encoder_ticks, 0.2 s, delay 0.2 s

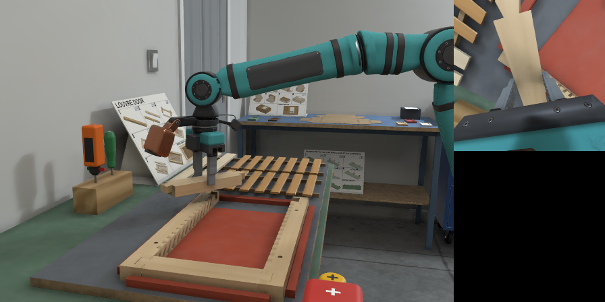R joints 2 14 88 0 76 -43, 802 -27 100, 1 1 -100, -65 76 0, 49. Camera 662 1038 387, 8 -98 -20, -100 -8 0
2073,2211,3054,2052,2916,1559,49

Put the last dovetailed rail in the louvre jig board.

2084,2156,3126,2050,2900,1796,40
